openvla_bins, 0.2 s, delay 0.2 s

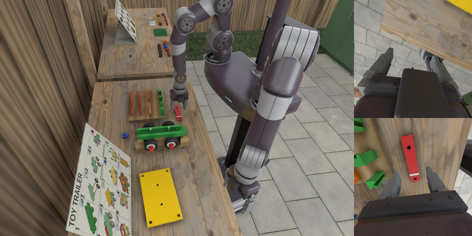R 9 -57 1329, -2 72 69, 98 -12 16, 62. L 198 258 768, -3 73 69, -41 -64 66, 94. Base. Camera 1693, 3 -72 -69

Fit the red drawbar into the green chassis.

128 136 136 127 127 129 168 127 128 128 128 128 128 255 128 128 128
